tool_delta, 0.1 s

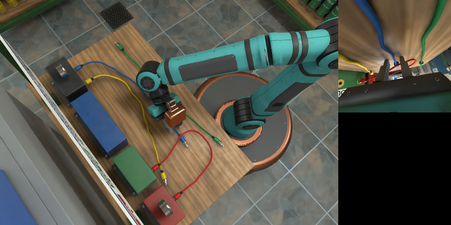R 96 973 276, 41 71 -58, 81 0 58, 28. Camera 990, 7 94 32, 100 -8 0

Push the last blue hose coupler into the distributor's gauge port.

R500500500500500500486
